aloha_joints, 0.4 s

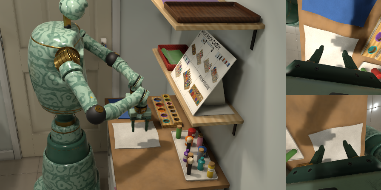R joints 40 55 -49 108 96 -110 -12, 413 -310 884, 0 1 -100, -100 0 0, 60. L joints 64 -16 -80 60 90 -111 19, 414 -137 883, 1 2 -100, 100 -1 1, 61. Torso joints 373. Base. Camera 154 -1751 1896, 16 86 -48, 99 -16 4
[1.125, -0.277, -1.402, 1.055, 1.574, -1.934, 0.337, 0.55, 0.690, 0.961, -0.849, 1.891, 1.683, -1.926, -0.214, 0.55, 0.373, 0.000, 0.000, 0.000]

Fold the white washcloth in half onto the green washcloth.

[1.086, -0.288, -1.420, 1.007, 1.512, -1.868, 0.284, 0.55, 0.646, 0.935, -0.851, 1.851, 1.609, -1.868, -0.262, 0.55, 0.373, 0.000, 0.000, 0.000]
